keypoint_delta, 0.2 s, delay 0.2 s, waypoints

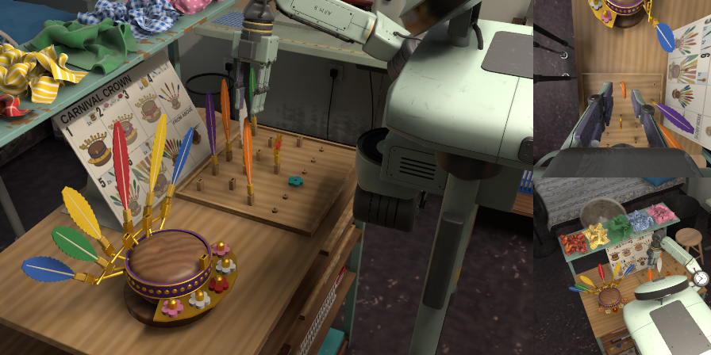R -34 595 1183, -12 96 -24, -90 0 43, 30. Base. Camera 874, 0 56 83, 100 -1 0

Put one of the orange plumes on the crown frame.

R505563502500501502500500502 B500500500
